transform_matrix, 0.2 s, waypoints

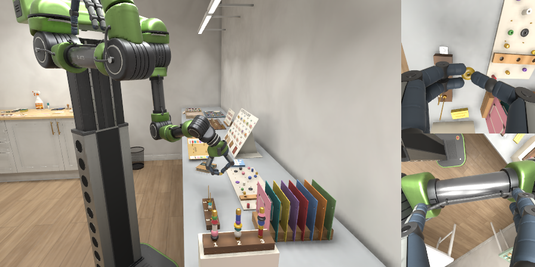R 267 -211 1560, 0 0 -100, 100 0 0, 126, tips 0 -75 146, 12 74 147, -12 74 147. L 488 188 991, 7 6 -100, 74 67 9, 7, tips 0 12 130, 12 -11 130, -12 -12 131. Base. Camera 983 -590 1437, -59 76 -27, 79 61 -1
right matrix: 0.000 1.000 -0.001 0.267 1.000 0.000 0.001 -0.211 0.001 -0.001 -1.000 1.560; gripper: 0.126; thumb: 0.000 -0.075 0.146; index: 0.012 0.074 0.147; middle: -0.012 0.074 0.147
left matrix: -0.673 0.737 0.068 0.488 0.740 0.670 0.062 0.188 0.000 0.092 -0.996 0.991; gripper: 0.007; thumb: 0.000 0.012 0.130; index: 0.012 -0.011 0.130; middle: -0.012 -0.012 0.131
base: 0.000 0.000 0.000

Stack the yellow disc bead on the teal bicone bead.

left matrix: -0.662 0.746 0.067 0.504 0.749 0.660 0.053 0.122 -0.005 0.086 -0.996 0.998; gripper: 0.004; thumb: 0.000 0.011 0.129; index: 0.012 -0.010 0.130; middle: -0.012 -0.011 0.130
